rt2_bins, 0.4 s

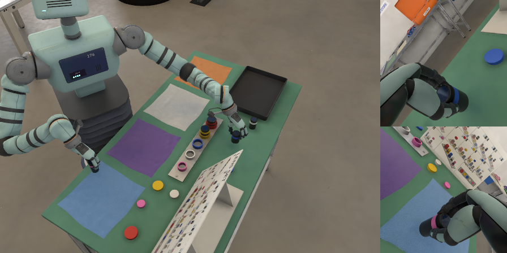R 430 -129 96, 0 0 -100, 90 43 0, 22, tips 12 21 104, 17 56 105, 3 56 105. L 591 462 85, 1 1 -100, -92 -40 -1, 30, tips 13 -18 104, 19 -61 105, 4 -61 105. Base. Camera 1206 -125 1103, -56 33 -76, 50 87 0

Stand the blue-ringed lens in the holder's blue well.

0 128 128 128 128 128 128 231 128 128 128 128 128 128 128 128 128 105 88 130 127 129 124 205 128 128 128 128 128 128 128 128 128 128 128 128
